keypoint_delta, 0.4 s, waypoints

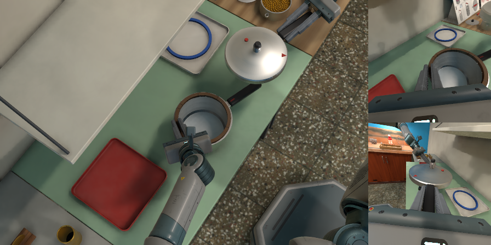R 279 1220 801, -74 38 -55, -60 0 80, 28. L -58 1300 535, -24 61 76, 95 0 30, 9. Base. Camera 2251, -3 92 38, 100 3 0

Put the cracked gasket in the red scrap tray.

R501500500482497522514497478 L500492500491500496509500502 B500500500
